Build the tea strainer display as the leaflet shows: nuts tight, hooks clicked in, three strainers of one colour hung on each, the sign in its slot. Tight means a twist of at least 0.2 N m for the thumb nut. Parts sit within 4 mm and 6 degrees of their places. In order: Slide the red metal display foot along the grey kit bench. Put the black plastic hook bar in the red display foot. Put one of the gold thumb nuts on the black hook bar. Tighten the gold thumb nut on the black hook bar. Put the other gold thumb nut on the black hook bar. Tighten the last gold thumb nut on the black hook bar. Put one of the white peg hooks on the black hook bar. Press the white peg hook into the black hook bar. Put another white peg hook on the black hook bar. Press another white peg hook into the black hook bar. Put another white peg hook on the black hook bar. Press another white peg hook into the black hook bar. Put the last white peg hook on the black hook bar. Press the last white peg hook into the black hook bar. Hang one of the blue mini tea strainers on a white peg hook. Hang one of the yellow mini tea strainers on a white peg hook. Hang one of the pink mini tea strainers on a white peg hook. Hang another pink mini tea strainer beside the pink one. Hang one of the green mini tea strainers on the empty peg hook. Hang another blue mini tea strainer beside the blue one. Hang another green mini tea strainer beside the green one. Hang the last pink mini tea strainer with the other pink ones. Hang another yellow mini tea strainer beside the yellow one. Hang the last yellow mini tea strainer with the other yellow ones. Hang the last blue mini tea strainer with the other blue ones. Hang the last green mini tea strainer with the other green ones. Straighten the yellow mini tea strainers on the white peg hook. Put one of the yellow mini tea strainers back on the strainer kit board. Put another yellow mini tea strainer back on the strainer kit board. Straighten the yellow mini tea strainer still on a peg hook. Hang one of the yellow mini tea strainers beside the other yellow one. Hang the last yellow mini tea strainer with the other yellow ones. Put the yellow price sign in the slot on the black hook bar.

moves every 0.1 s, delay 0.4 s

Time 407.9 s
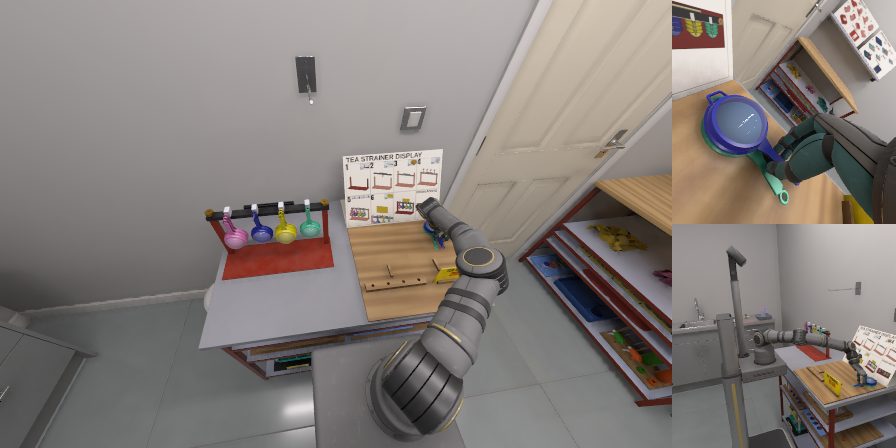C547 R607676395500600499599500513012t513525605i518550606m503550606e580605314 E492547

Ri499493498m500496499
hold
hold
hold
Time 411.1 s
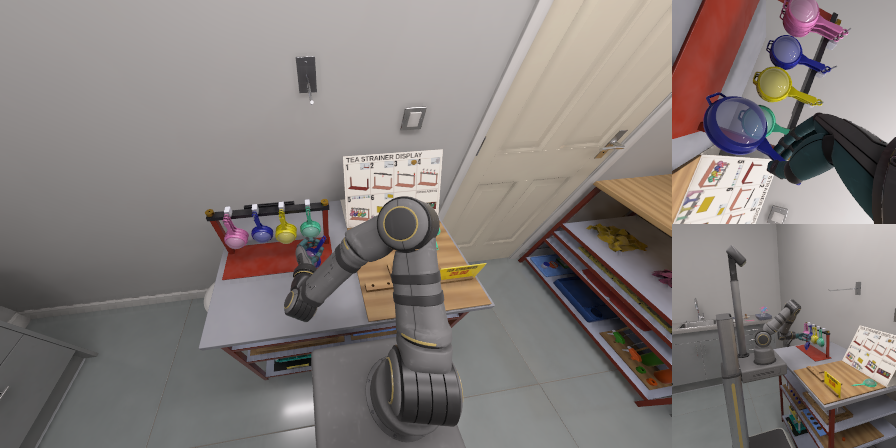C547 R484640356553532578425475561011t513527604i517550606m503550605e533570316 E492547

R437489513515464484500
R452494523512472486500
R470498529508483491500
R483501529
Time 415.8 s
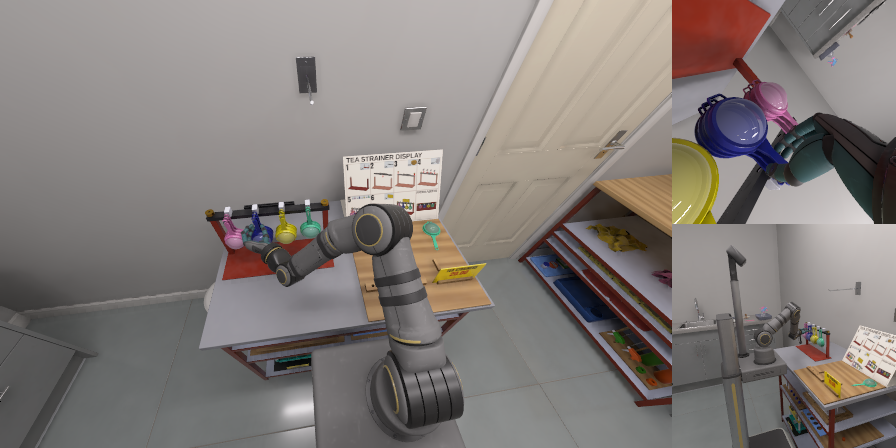C547 R437635372483496598401503483019t513523604i517554606m504554605e523575318 E492547

R509497472499502502500t500495500i500505500m499506500
R517490460498505506500t500489500i500511500m499511500
R532480460495512513500t500484500i500516500m500516500
R549467472492521522500t500481500i500518500m500518500e518477484
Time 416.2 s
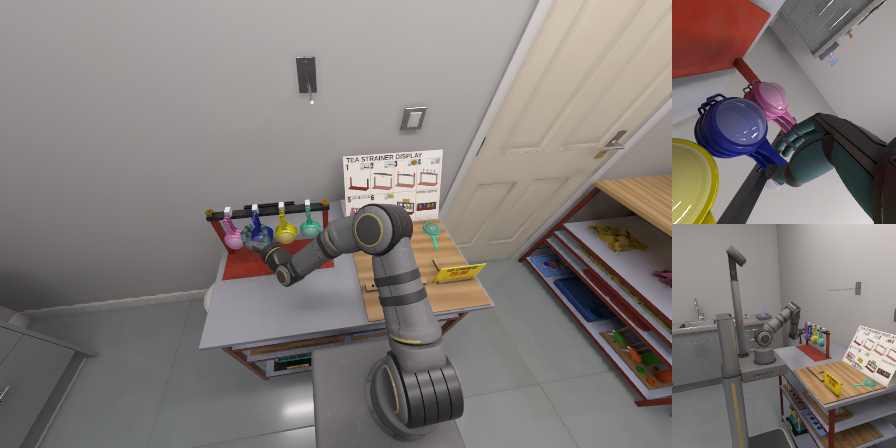C547 R437635371483496599401503483022t512522604i518557605m504556605e523575318 E492547

R566460489490530528500t500481500i500518500m500519500e525476483
R577460505490535531500t500483499m500516500e530478483
R583467517490538530500i500507500e530481484
R585475526490538529500i500505499e531485486
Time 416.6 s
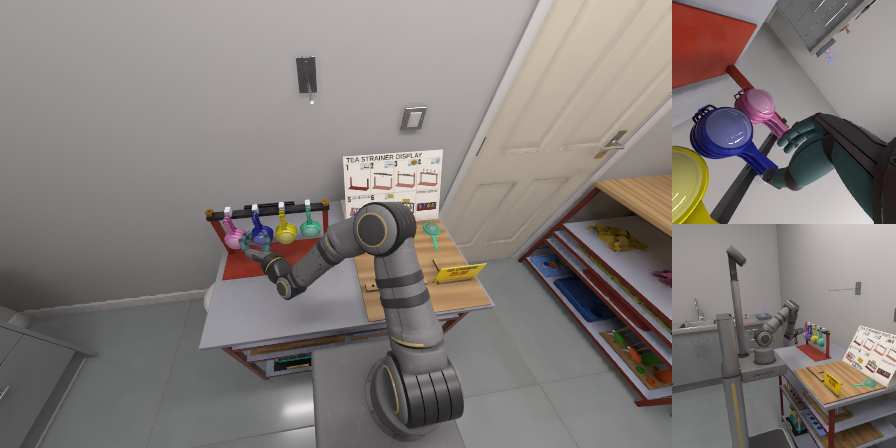C547 R442633361487498599401497487040t512514605i518566605m503566605e523571315 E492547

R586484533490539527500m500502500e531490489
R586491538490539526500e531495492
R586497541490539526500i500501500e531499495
R586502542489538526500e531502498
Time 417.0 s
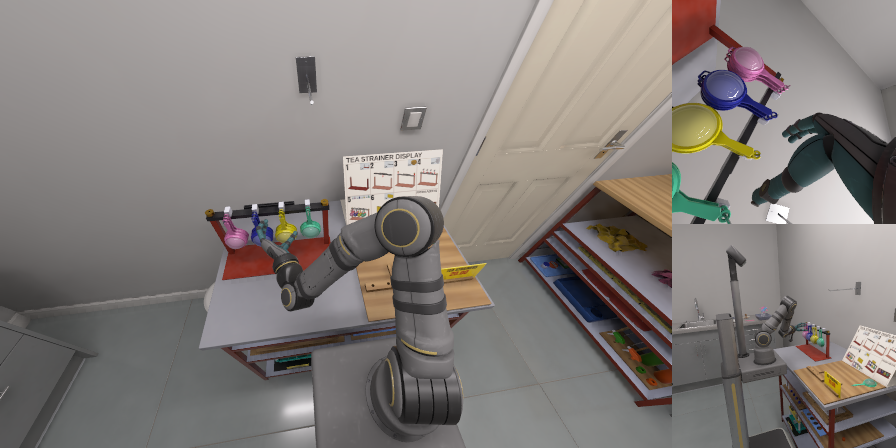C547 R464622360519510598408468521079t512493604i518584605m503586605e532563310 E492547

R586507543489537525500e532505500
R587511543489536525500e533509502
R587514542489535525500e533512503
R587517540489534525500e533515504
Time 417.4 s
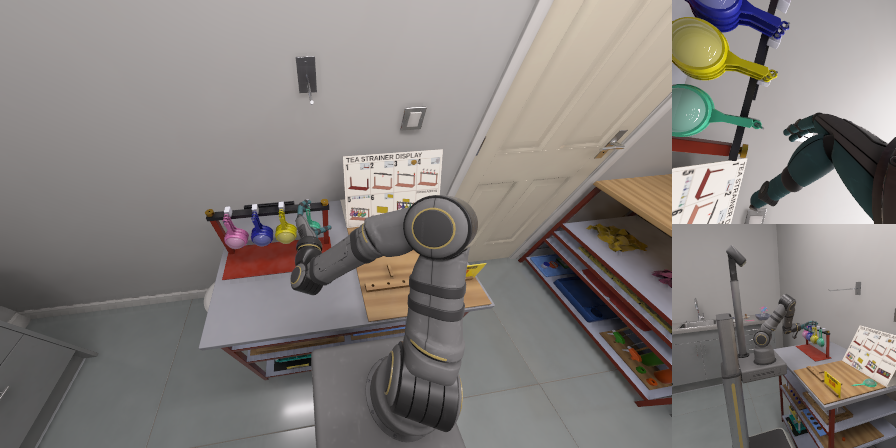C547 R491618370551530581436450559081t512491604i518587604m503588605e542561306 E492547

R587519538489533525500e532518505
R588521537490532525500e532521506
R589522536491531525500e531525507
R589523535493529525500e530528508
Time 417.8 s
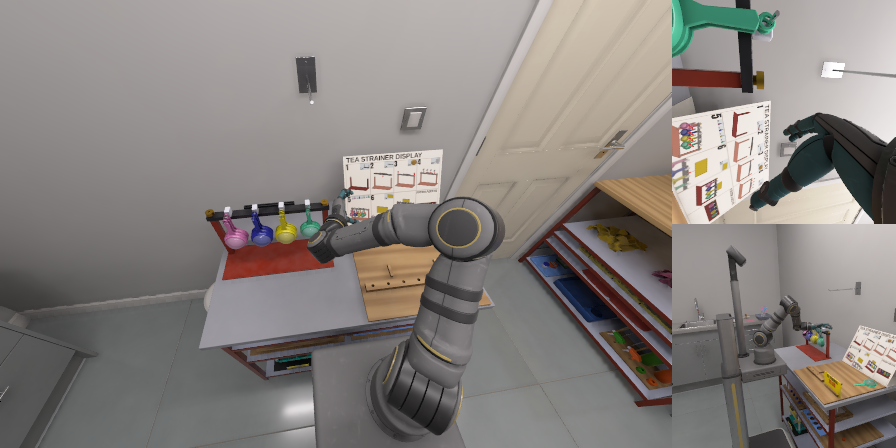C547 R518622383566555552479447582081t512491604i518587605m503588605e552563306 E492547

R589524534494528526500e529532509
R590526532496527527500e528536510
R590528530498526529500e526540510
R590530528500524530500e523544511
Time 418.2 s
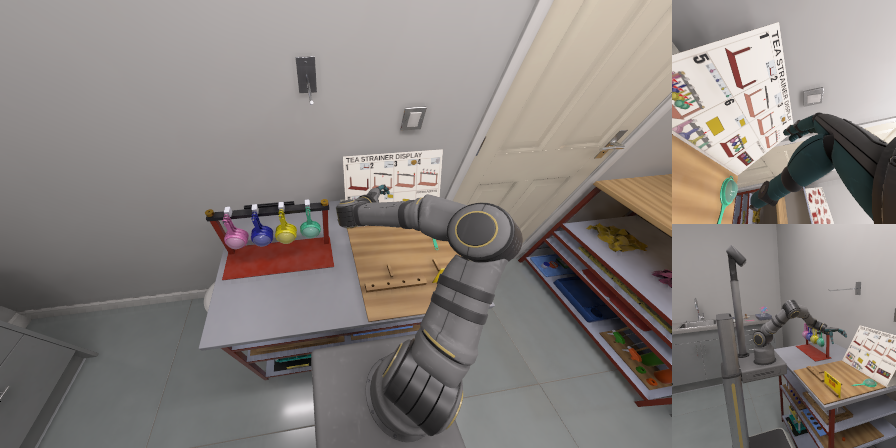C547 R545629393561577521523458588081t512491604i518587605m503588605e562569308 E492547

R588535524503522530500e520547511
R585540520505520529500e515551512
R571547514506517523500
R550552508505512516500
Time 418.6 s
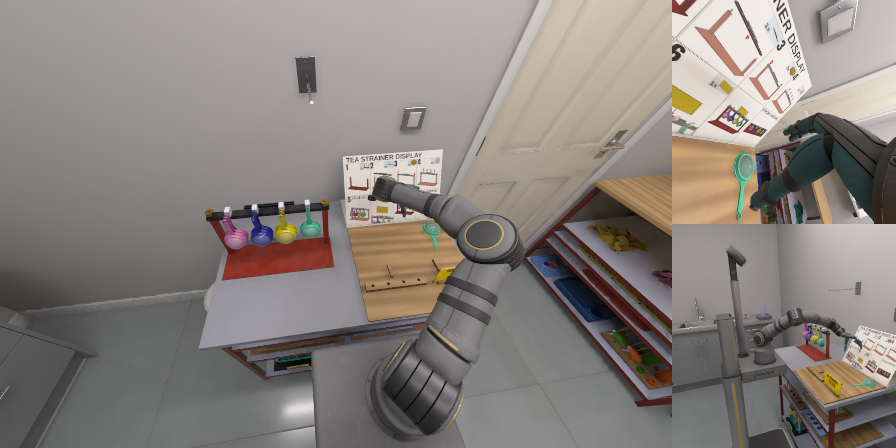C547 R572638403539592500559475577081t512491604i518587605m503588605e571580311 E492547

R527550504
R511543501
R503531501
R500518500
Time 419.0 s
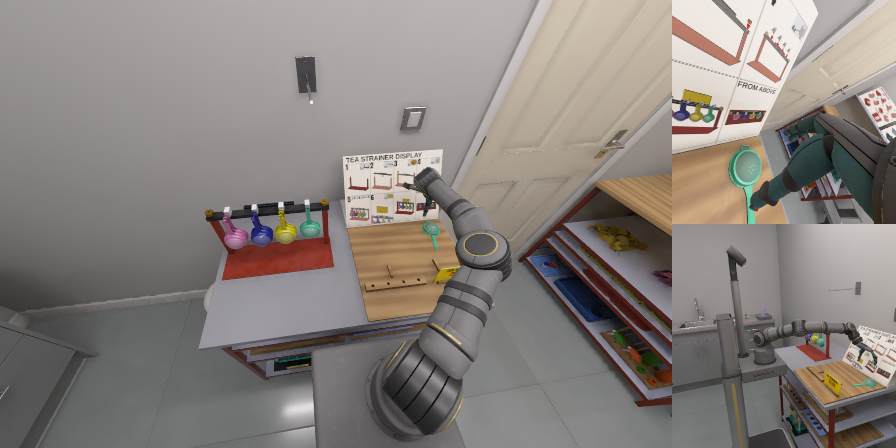C547 R598650410507600497580496560081t512491604i518587605m503588605e576595315 E492547

hold
hold
hold
R500500500
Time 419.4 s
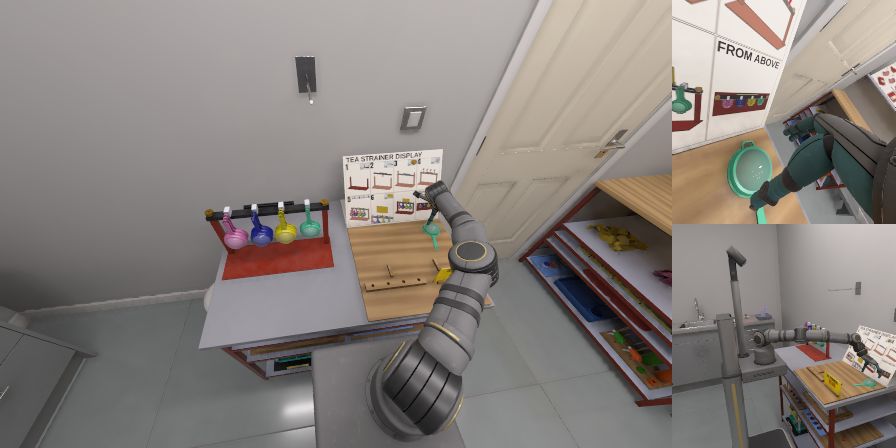C547 R605664411500600499583500556081t512491604i518587605m503588605e576604317 E492547

hold
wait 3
R499500500
hold
hold
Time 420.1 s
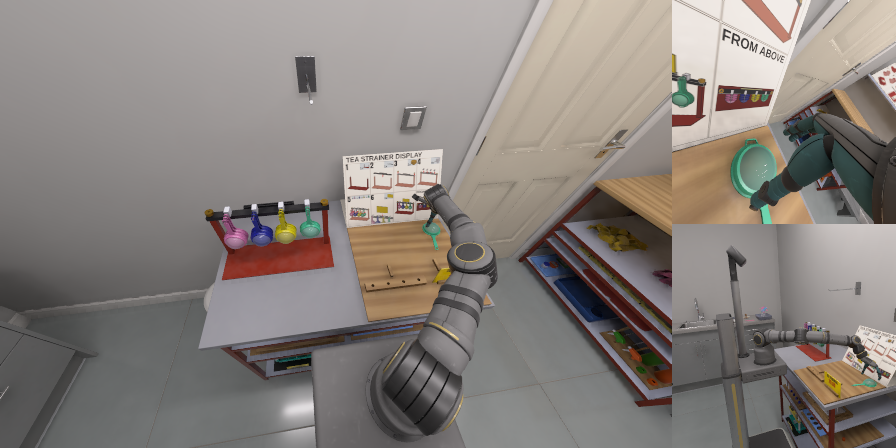C547 R605666411500600500583500556081t512491604i518587605m503588605e576605317 E492547

hold
R498507500500499500500
R497516500500498500500
R497523500
R498525500
R499523500
R500520500
R500514500
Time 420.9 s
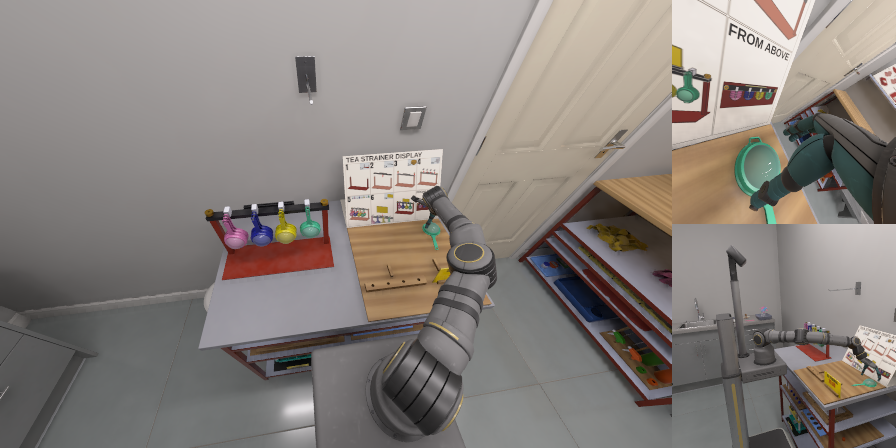C547 R604669411500600500582500557081t512491604i518587605m503588605e576606317 E492547

hold
hold
Rt500506501i500496501m500498500
Rt500508501i500493501m500495500
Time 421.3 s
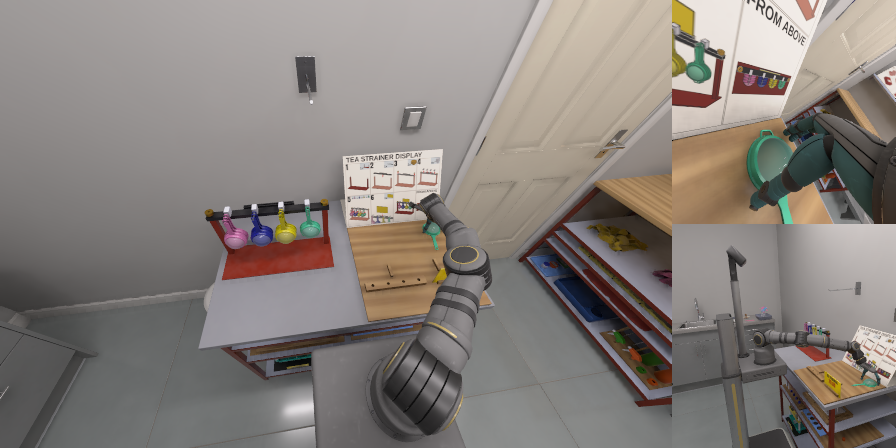C547 R604676411500600500582500557081t512491604i518587605m503588605e576609318 E492547

hold
Rt500505500i500496500m500495500
Rt500504500i500497500m500495500
Rt500504500i500497500m500495500
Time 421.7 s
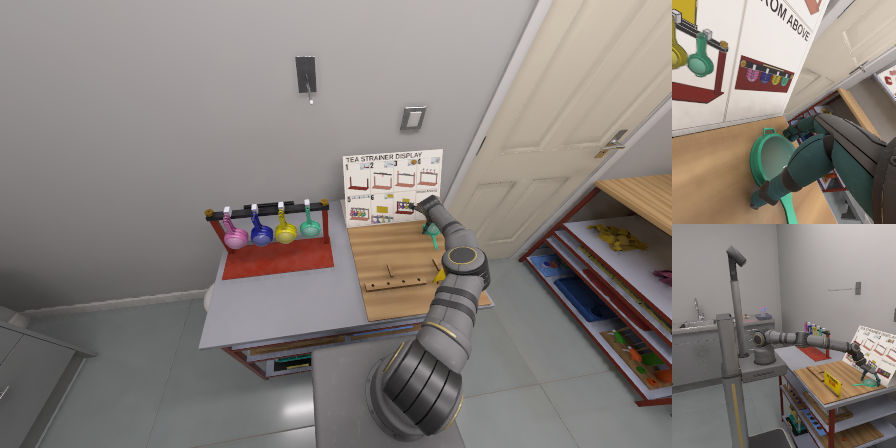C547 R604677411501600500582500557080t512494604i518586605m503588605e575610318 E492547

Rt500499500i500501500m500495500
Rm500494500
hold
Ri500501500m500494501
Rt500502500m500499500
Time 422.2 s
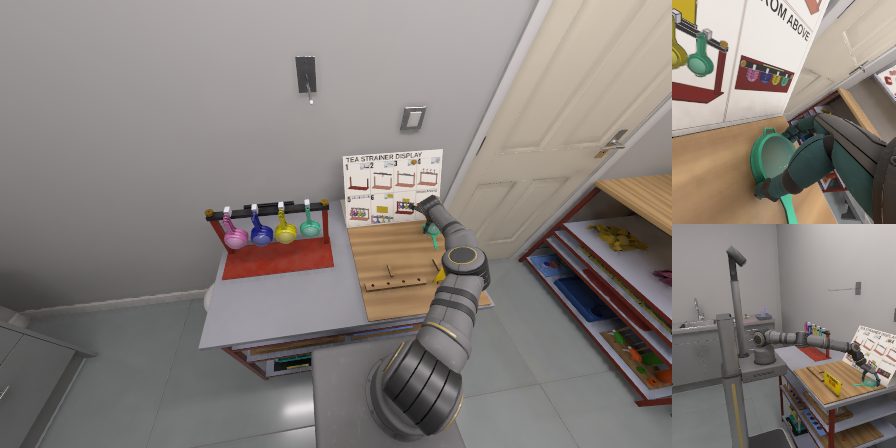C547 R604677411501600500582500557068t512500605i518580606m503582605e575610318 E492547

Rt500507501i500497501m500498501
Rt501511501i500494501m500497500
Rt500510501
Rm500495500
hold
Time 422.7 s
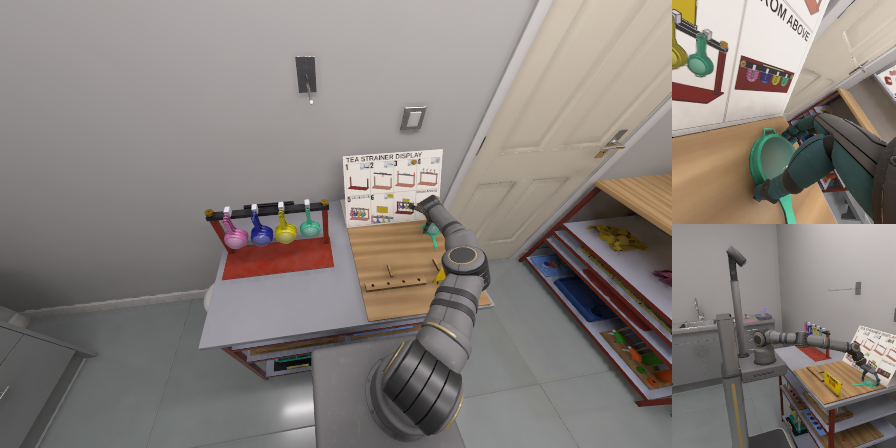C547 R604677411501600500582500557070t512498604i518582606m503579605e575610318 E492547

hold
R500491500
R499480500
R497467499500498499500
R492460498498495496500
R477461495495488489500
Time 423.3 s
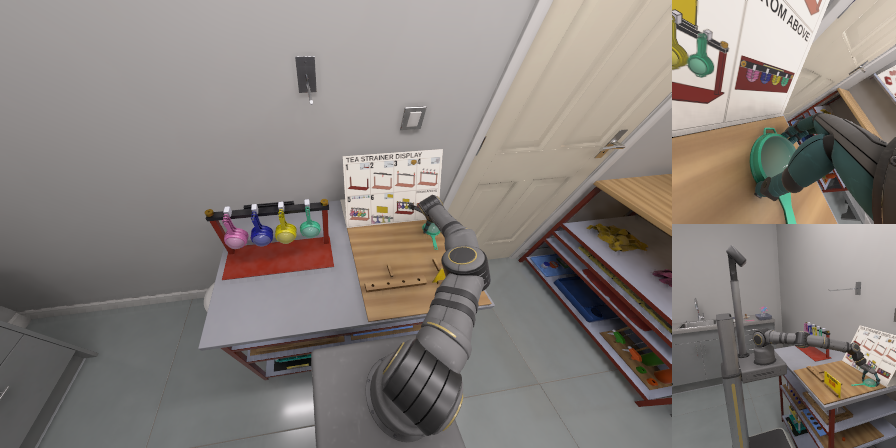C547 R604677411501600500582500557066t513501605i518579606m503580605e575610318 E492547

R460468491491480481500e501466492
R447478486488472474500e498465493
R440486482488468470500e494466494
R437492479488466469500e490467495
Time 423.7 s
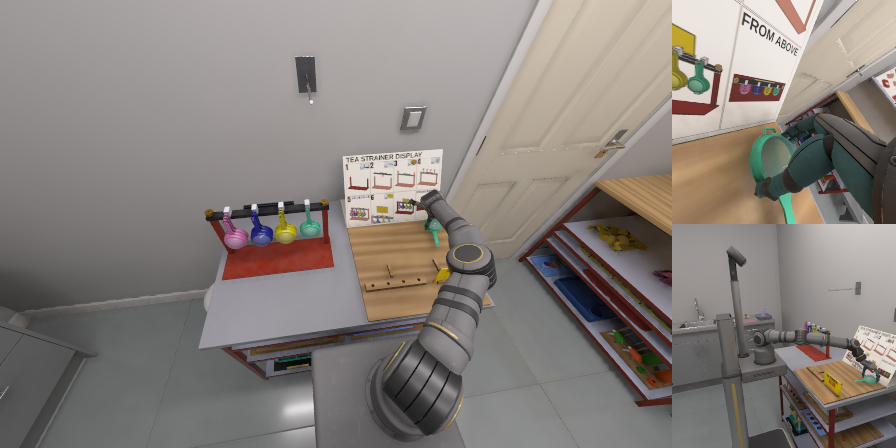C547 R603670411502600500581499559066t513501605i518579606m503580605e577605317 E492547

R435495476490465469500e486468497
R434496474491464469500e484470498
R433496472492463469500e481472499
R433496471492462470500e480474499
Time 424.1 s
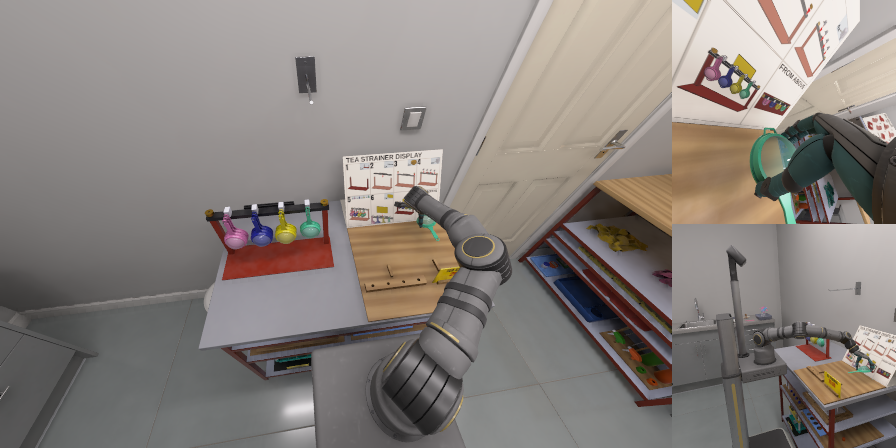C547 R590661407526596493562489578066t513501605i518579606m503580605e576595315 E492547

R433497469493462470500e478477500
R433497467494462471500e478479501
R433498466495462472500e477481501
R434498465495461472500e476482501
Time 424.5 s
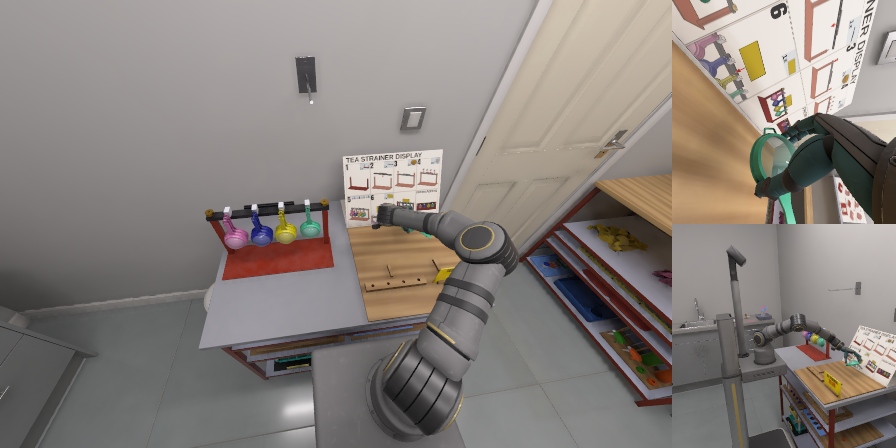C547 R570659400559581501522482596066t513501605i518579606m503580605e572585314 E492547

R436498464496461472500e476484501
R438498463497460472500e476485500
R439498463497460473500e477486499
R440497463498460473500e477486498
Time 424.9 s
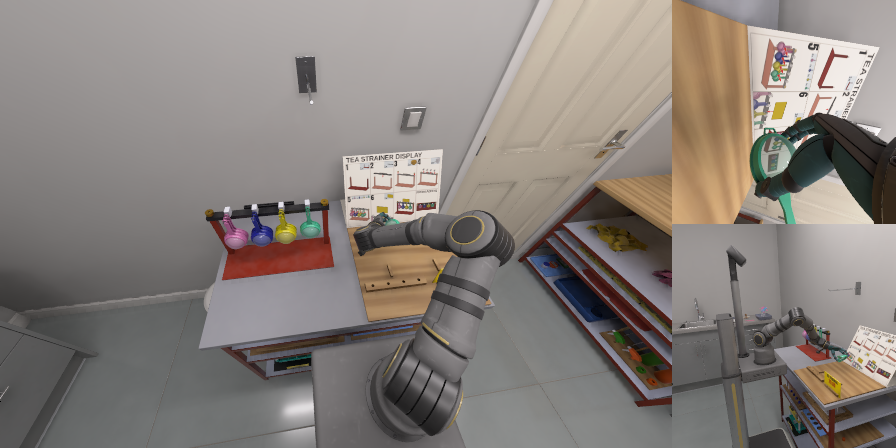C547 R550657391577559525476489597066t513501605i518579606m503580605e565578314 E492547

R441496464499460474500e477485496
R443494466501459474500e478484494
R444493468502459474500e479483491
R445491471503458474500e481483489
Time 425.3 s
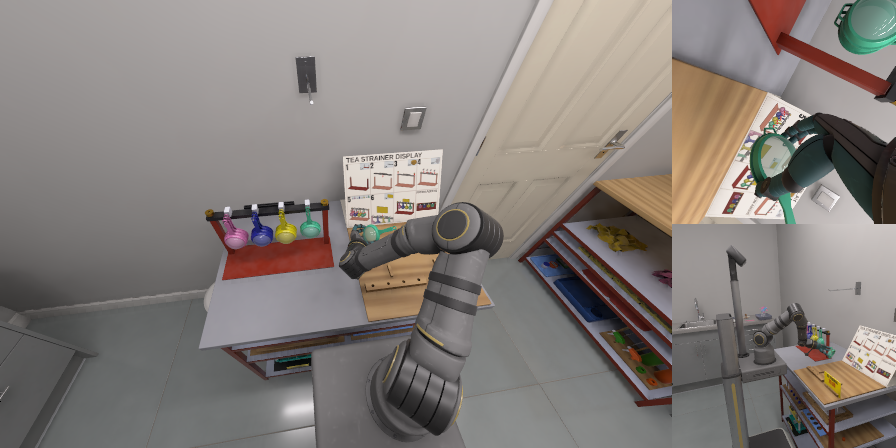C547 R530656380573537557437506577066t513501605i518579606m503580605e557573314 E492547

R446490473504459475500e482482486
R447489476506459475500e483482485
R449490481507460476500e485484485
R455492494507466479500t499508500i500496500m501496500e488489489
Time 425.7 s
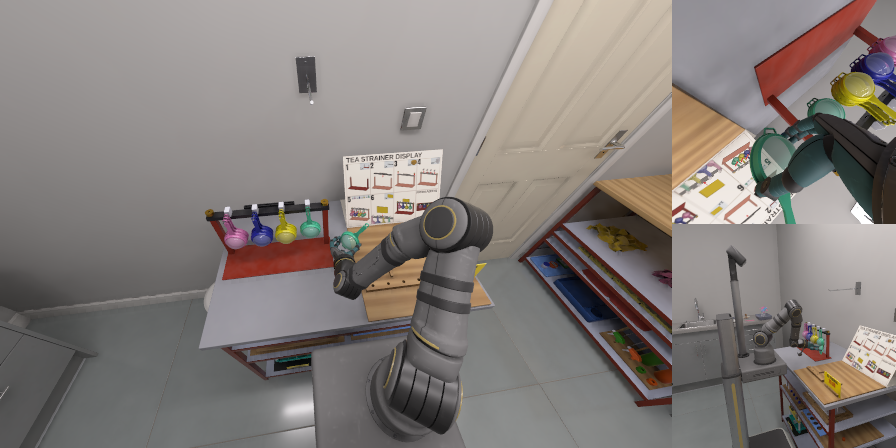C547 R510654370549519585415528544066t513501605i518579606m503580605e550568312 E492547

R463495507506472483500e492495496
R475498518504483489500e497502503
R486500522502491494500
R494501517
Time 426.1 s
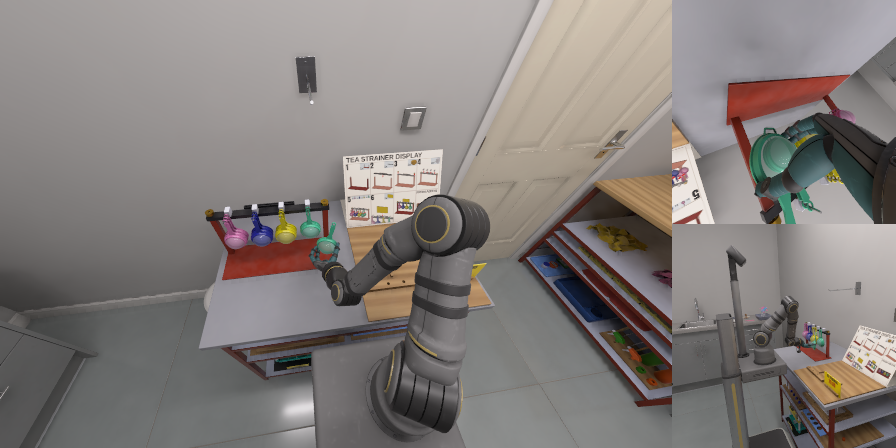C547 R492650363511505599414551507066t513501605i518579606m503580605e545563308 E492547

hold
hold
hold
R501500501
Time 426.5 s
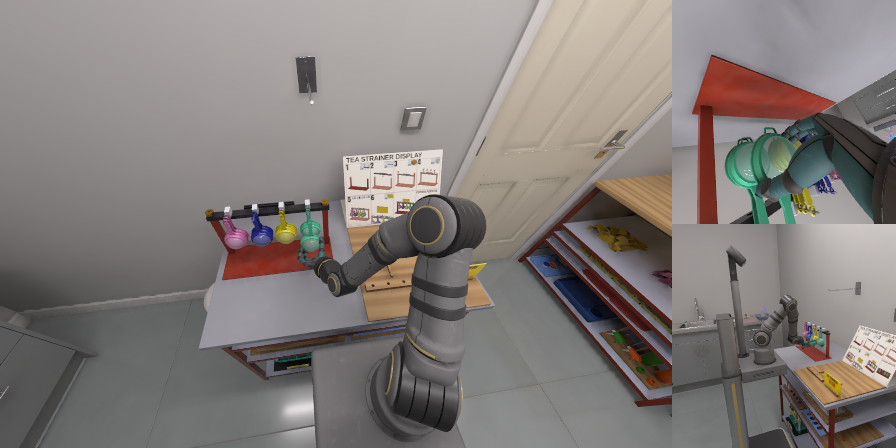C547 R481649366487500599424564490066t512501605i518579606m504580605e543562308 E492547

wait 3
R500500506502499500500
R500501512503497499500
R499503518
R498504521502498499500
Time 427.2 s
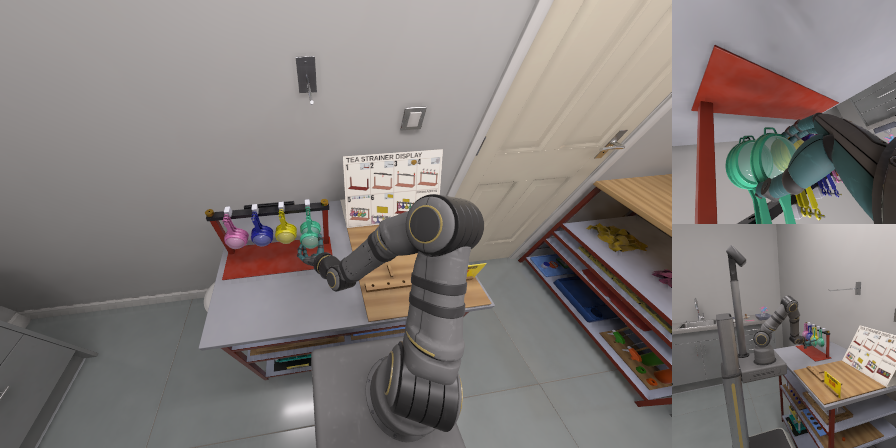C547 R481649368486500599424564490066t512501605i518579606m504580605e543563309 E492547

R498504520502499500500t501508501m500496500
R498504516502500500500
R499503511503500501500
R500503507
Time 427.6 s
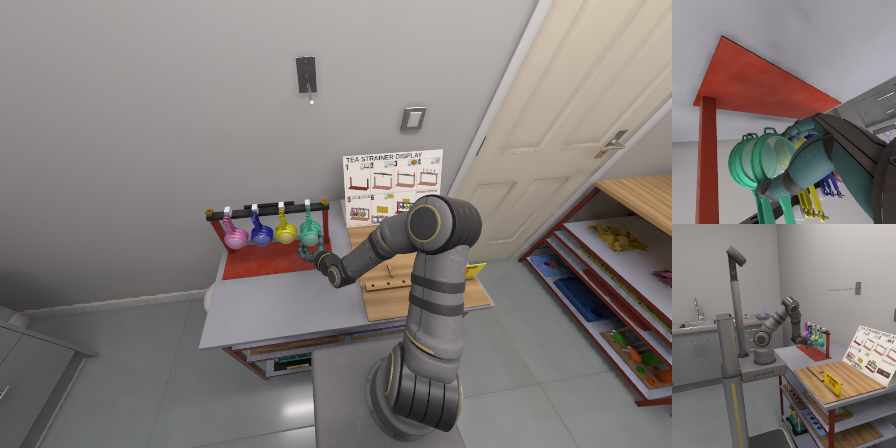C547 R480650372484497599425565490066t512501605i518579606m504580605e544564310 E492547

R500503504503500501500
R500502503
R500501502502500500500
hold
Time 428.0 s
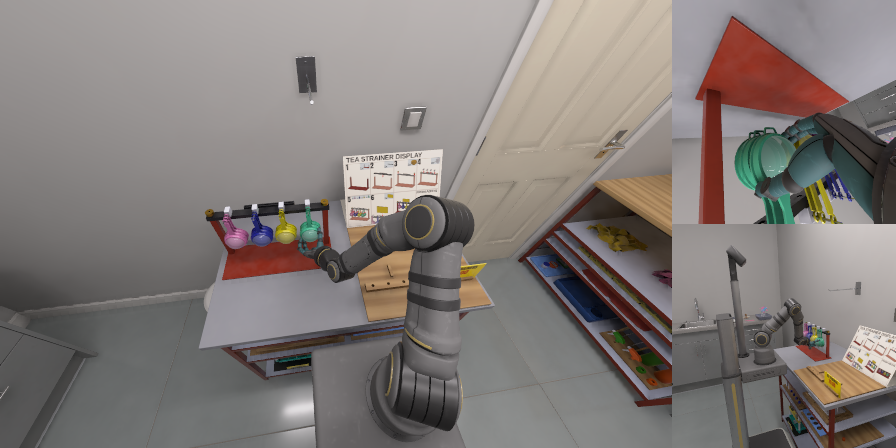C547 R480651377484495599425565491066t513501605i518579606m504580605e543568313 E492547

hold
hold
Rt500504500i500498500m500498500
Rt500501500i500501500m500501500
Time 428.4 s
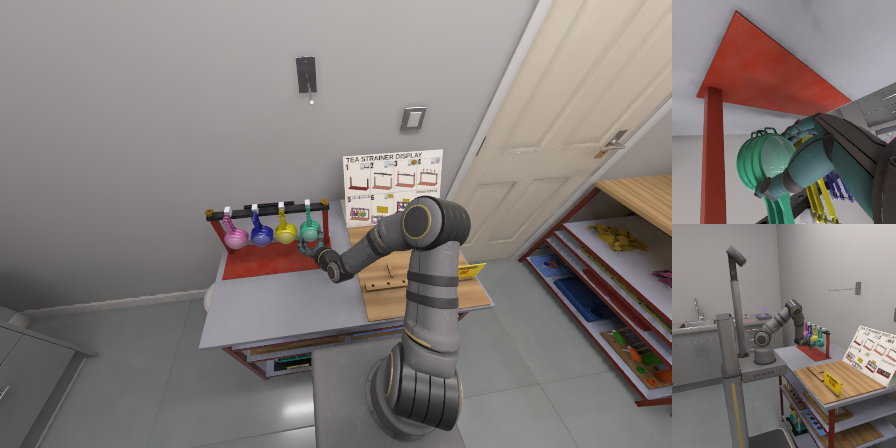C547 R480651378484492598424565493066t513501605i518578606m504580605e543569315 E492547

Rt500499500
Rt500499500i500502500m500502500
Rt500498500i500502500m500502500
Rt500498500i500503500m500503500
Rt500497500i500502500m500503500
Ri500502500
Rt500498500
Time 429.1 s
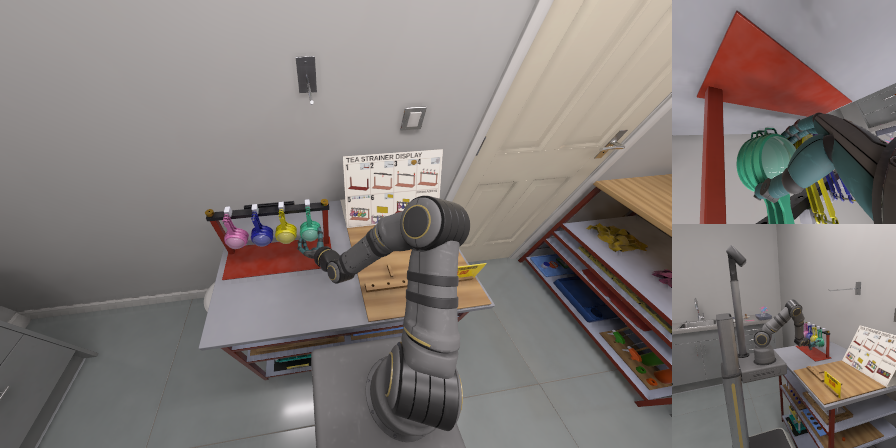C547 R480652378484492598424565493069t512499605i518580606m504581605e543570315 E492547

hold
R501500495
R503501487
R501501475500500503500e503499499
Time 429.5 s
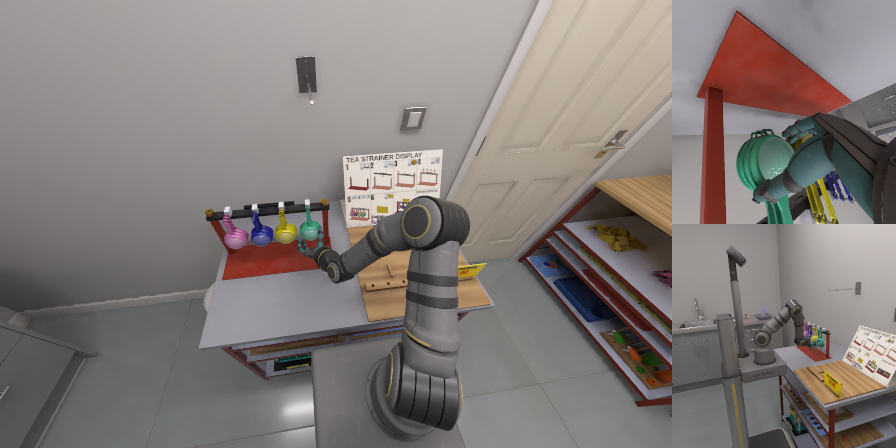C547 R480652378484492598424565493076t512495605i518584606m504584605e543570315 E492547

R496501465500499507500e504503503
R483497462499498517500t500505500i500495500m500494500e505511509
R468490464497496528500t500511500i500490500m500489500e505520515
R458479471495496538500t500511500i500490500m500488500e506526518
R455467478493497543500t500510500i500490500m500488500e507526517
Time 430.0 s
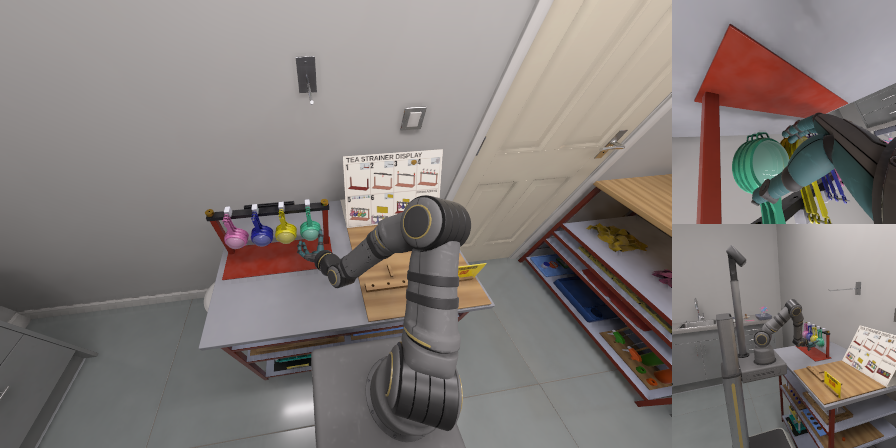C547 R480652373484492598424564493076t512495605i518584606m504584605e543569315 E492547

R460461490492498541500t500510500i500490500m500488500e506522513
R467462506493499535500t500511500i500490500m500488500e505517510
R476471518495500525500t500510500i500490500m500493500e503514508
R485482524t500508500i500494500m500495500
